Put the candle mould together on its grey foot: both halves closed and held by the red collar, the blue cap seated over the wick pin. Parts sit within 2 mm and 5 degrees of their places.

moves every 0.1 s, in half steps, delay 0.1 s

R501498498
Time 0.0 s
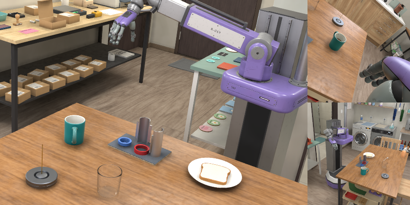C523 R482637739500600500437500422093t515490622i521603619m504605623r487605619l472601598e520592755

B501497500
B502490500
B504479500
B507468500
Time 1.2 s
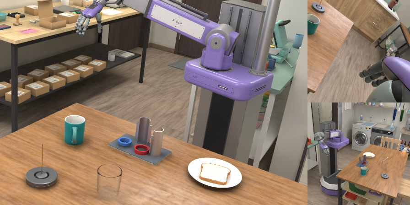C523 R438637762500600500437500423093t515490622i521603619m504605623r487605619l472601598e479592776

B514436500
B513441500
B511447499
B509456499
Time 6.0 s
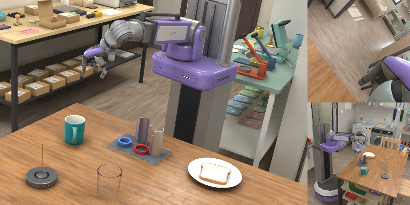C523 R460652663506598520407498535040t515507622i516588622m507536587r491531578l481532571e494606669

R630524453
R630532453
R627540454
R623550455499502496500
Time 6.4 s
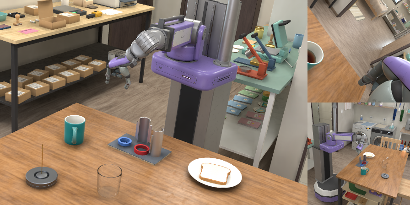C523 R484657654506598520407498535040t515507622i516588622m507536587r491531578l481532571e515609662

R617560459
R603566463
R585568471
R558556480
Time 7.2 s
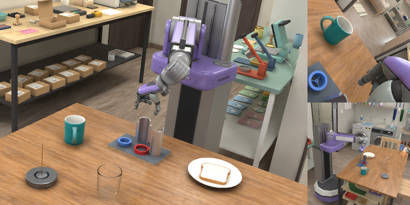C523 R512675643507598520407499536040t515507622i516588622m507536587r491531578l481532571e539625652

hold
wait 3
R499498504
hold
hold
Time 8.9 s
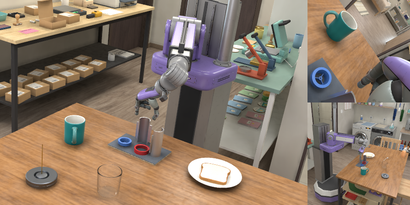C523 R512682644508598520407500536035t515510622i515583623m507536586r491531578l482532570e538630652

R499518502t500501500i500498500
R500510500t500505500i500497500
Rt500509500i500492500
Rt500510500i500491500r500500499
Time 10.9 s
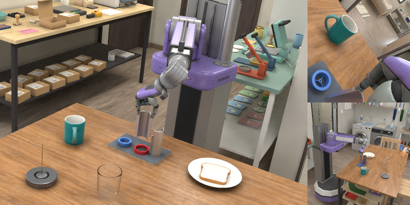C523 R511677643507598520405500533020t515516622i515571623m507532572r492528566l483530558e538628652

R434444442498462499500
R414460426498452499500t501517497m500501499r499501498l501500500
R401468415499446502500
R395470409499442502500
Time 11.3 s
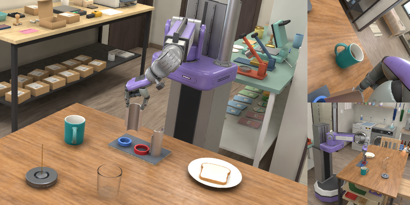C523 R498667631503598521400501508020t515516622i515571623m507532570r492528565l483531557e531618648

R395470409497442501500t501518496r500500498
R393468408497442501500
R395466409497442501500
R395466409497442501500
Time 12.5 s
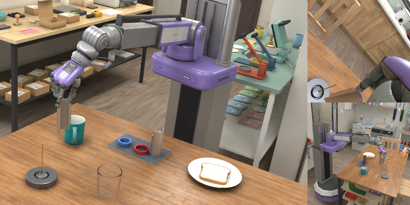C523 R440648579483598513448502414021t515516622i515571623m507533570r492529564l483531557e475601621

R439510444496468501500
R454538458498478499500
R470566472498488499500
R483590483498494499500
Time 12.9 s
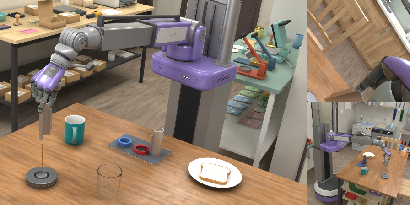C523 R430651568481598508466501406021t515516622i515571623m507533570r492529564l483531557e460601613

R492604493
R496608499
R499596502
R501570503
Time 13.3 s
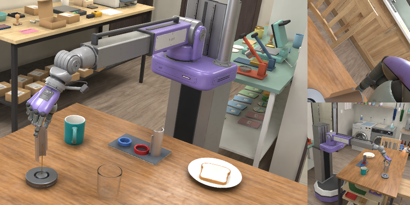C523 R428670566481598507467501406021t515516622i515571623m507533570r492529564l483531557e457618611

R501540503
hold
hold
hold
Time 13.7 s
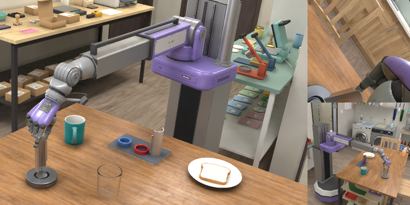C523 R428678566481598507467500406021t515516622i515571623m507533570r492529564l483531557e457627611

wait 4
R501496504
hold
hold
R499496502
hold
R500502500499500502500
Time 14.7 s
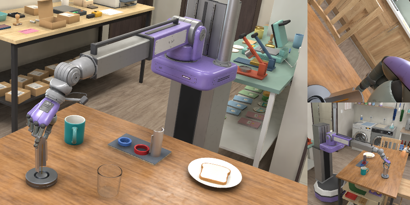C523 R428678566481598507467500406021t515516622i515571623m507533570r492529564l483531557e457627612

R503506499501500503500
R503510499501500503500
R503508499501500503500
R503510499501500504500
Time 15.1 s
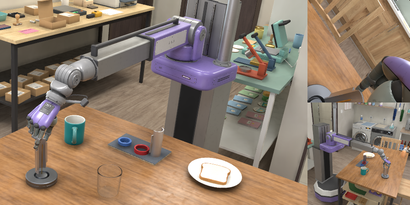C523 R428680566479598508467501406021t515516622i515571623m507533570r492529564l483531557e458628611

R503508497501500504500
R503510499
R502510501
R501510503
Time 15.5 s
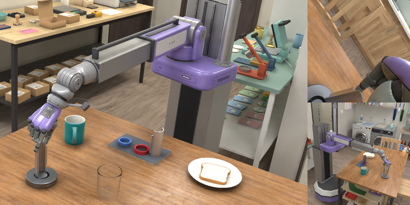C523 R429682565477597508467500406021t515516622i515571623m507533570r492529564l483531557e459630610

R501510503t501515497i502483496
R501512503i501491498
R499498502t501504500
Rt502509499i501494498
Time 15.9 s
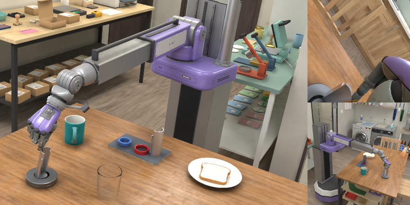C523 R428683565477597508467500406000t515535618i517551620m507533570r492529564l483531557e459632610

R504496501t502512498
Rt501512498i502488495
Rt502510498i502487494
Rt503510498i502486494
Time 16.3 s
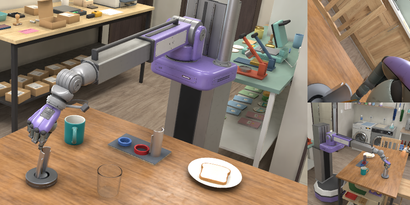C523 R428683565477597508467500406000t514542619i519549619m507533570r492529564l483531557e459631610

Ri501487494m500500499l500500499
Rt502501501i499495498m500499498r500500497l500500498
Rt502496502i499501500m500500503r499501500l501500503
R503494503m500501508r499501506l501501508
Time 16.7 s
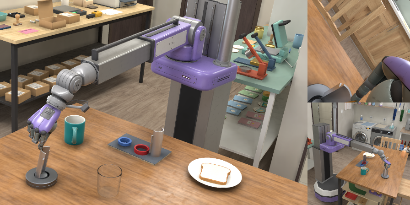C523 R428683565477597508467500406000t512541621i518548619m507532569r492528563l483531555e459631610

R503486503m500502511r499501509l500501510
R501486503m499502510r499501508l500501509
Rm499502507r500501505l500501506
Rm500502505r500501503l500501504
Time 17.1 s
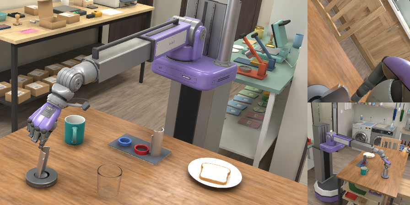C523 R429681565477597508467500406000t514537622i518550619m506534581r491530574l482531565e459630610

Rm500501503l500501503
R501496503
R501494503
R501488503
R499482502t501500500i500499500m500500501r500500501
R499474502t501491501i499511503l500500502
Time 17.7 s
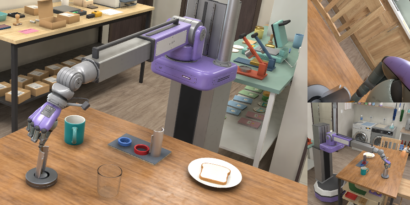C523 R429681565477597508467500406000t514537622i518550619m506535585r491531576l482532568e459629610

R499472502t500479501i497527504m500501502
R499474502t500474500i498534503
R501480503t500480499i499525500
Ri500512499
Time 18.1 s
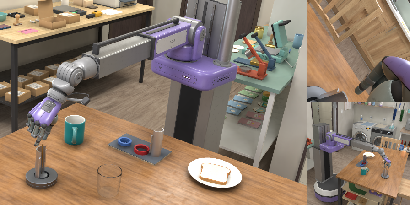C523 R429676565477597508467500406022t515519623i515575623m506536586r491531578l482532570e459625610

R501492504t500496499
R499496504
hold
hold
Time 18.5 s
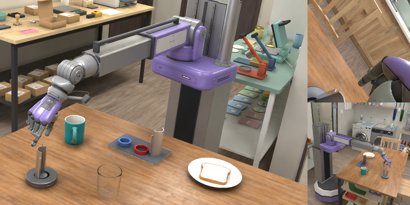C523 R429675565477597508467500406038t515508622i515587622m506536587r491531578l482532570e459624610

hold
hold
hold
hold
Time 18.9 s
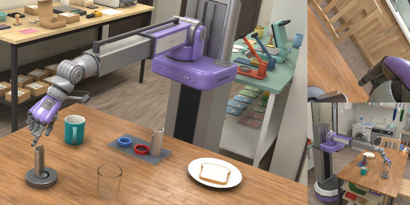C523 R429675565477597508467500406038t515508622i515587622m506536587r491531578l482532570e459624610

hold
hold
hold
hold
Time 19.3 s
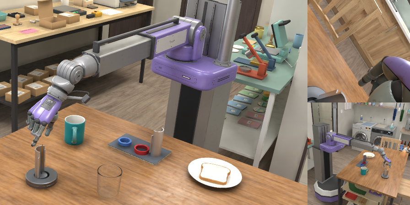C523 R429675565477597508467500406038t515508622i515587622m506536587r491531578l482532570e459624610

hold
hold
hold
hold
R512496509t500499500i500501500
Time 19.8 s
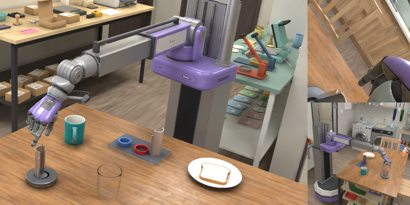C523 R429675565477597508467500406038t515508622i515587622m506536587r491531578l482532570e459624610

R527494518502502501500
R554492534501506503500
R574488548501510504500
R597486560502514505500
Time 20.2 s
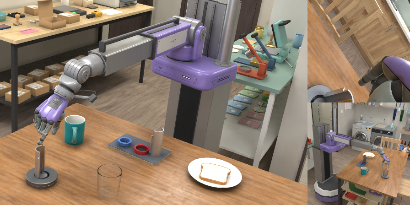C523 R435674569477597509465501406040t515507622i515588622m506536587r491531578l482532570e464624612

R612486568502518505500
R617486572504518506500
R618486574504520506500
R618484574504520506500
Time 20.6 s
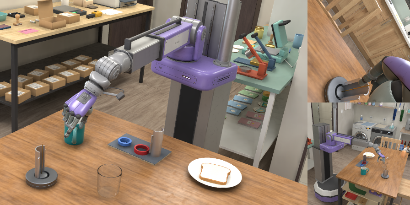C523 R456672582474596513455500411040t515507622i515588622m506536587r491531578l482532570e486622623

R620484575504520506500
R619486572504518506500
R620488573507520505500
R620488573507520505500
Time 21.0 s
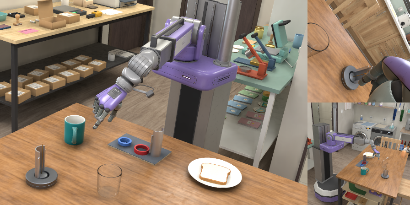C523 R478669595472594518444499417040t515507622i515588622m506536587r491531578l482532570e509621634

R620490575507520505500
R618496574507520505500
R618502574507520505500
R615508571505518504500
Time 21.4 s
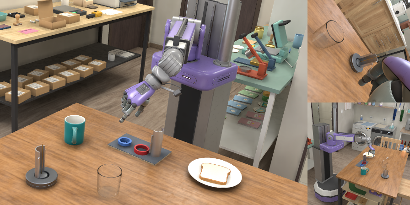C523 R500668609471593525434500425040t515507622i515588622m506536587r491531578l482532570e531620644

R610516567505514504500
R599524561504510501500
R585530552
R562528539
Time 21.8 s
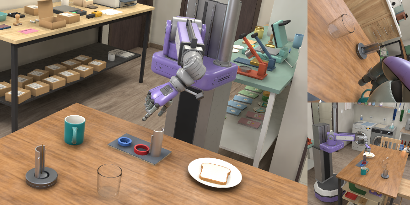C523 R520671621471591529428499431040t515507622i515588622m506536587r491531578l482532570e550623653

R540522525
R519512513
hold
hold
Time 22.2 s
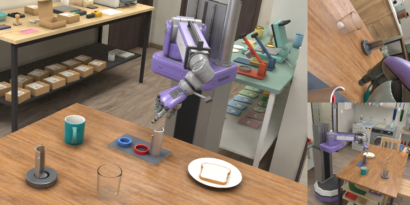C523 R528675626471591529428499431040t515507622i515588622m506536587r491531578l482532570e558626658

R500500500
hold
hold
hold
R497500501
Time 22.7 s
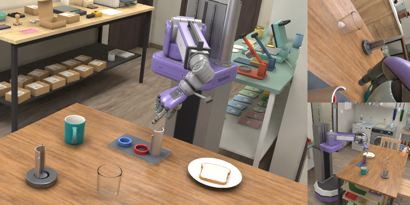C523 R528675626472591530428500431040t515507622i515588622m506536587r491531578l482532570e558626658

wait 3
R496508499t500501500i500499500
R493518495
R490528492
R492532493i500497500
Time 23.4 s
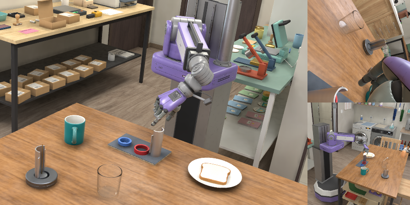C523 R527678625472591530428500431039t515508622i515587622m506536587r491531578l482532570e557628657

R493534495i500496500
R496532499i500493500
R497528501t500503500i500491501
R499522502t500506500i500490501
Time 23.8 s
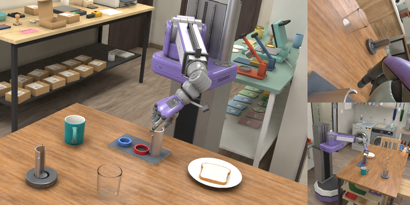C523 R526684624472591530428500431035t515509622i515581622m506536587r491531578l482532570e556633656

R499512502t500509500i500489500
Rt500510500i500494500
Rt500505500i500496499
Rt501502500i501489499m500500499r500500499
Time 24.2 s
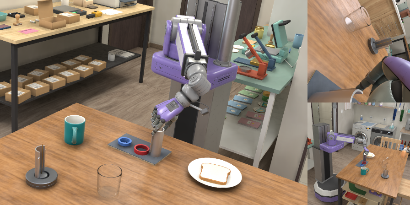C523 R526687624472591530428500431024t515516622i515573623m506536587r491531578l482532570e556635656

Rt501507498i502482497m500498496r500499496l501500497
Rt501515497i502479496l502499496
Rt501517497i502483497m500498496r500499496
Rm500498496r500499496l502500496
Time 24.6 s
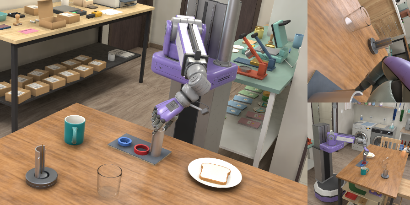C523 R526687624472591530428500431023t515514622i515569623m506535583r492530575l483531567e556635656

Rm500498496r500499496l501500496
Rm500499496r500499496l501499496
Rm500499496r500499496l501499496
Rm501499496r500499496
R499496502m501499496r500499496l500500498
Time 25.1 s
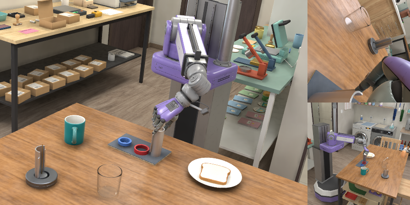C523 R526687624472591530428500431022t515514622i515569623m506533577r492529569l484530560e556635656

R499484502m500499496r500500496l500501498
R497466501
R491442495500496500500m500500497r500500497l500501499
R481426489500494500500
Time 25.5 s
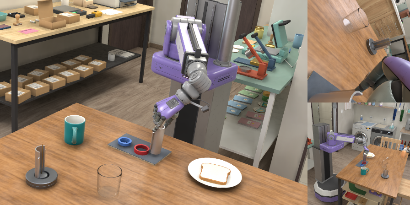C523 R526683624472591529428500431021t515514622i516569623m507532573r492528566l483531557e556633656

R460428475500490500500
R440440461500486500500m500501498r500501498
R417456442500480500500
R399468432500476500500
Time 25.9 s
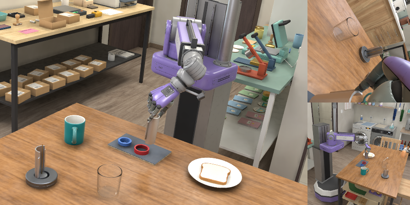C523 R518670618470591528433501425022t515514622i516569623m507532570r492529564l483531557e551623653

R389472424499474502500
R386474421497474501500
R382472419497472501500
R382472421497472501500
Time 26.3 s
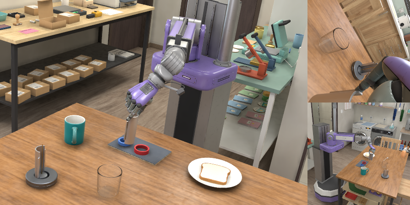C523 R497665603466591523446501416022t515514622i516569623m507533570r492529564l483531557e533618643

R382470421497472501500
R383470424497474501500
R381466423497474501500
R382464426498472499500
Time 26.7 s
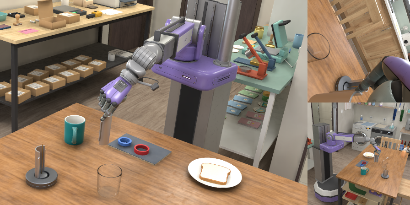C523 R475660588463591517462501408022t515514622i516569623m507533570r492529564l483531557e512614632

R383462428498472499500
R388462434497474501500
R398470442497478501500
R408482450497480501500
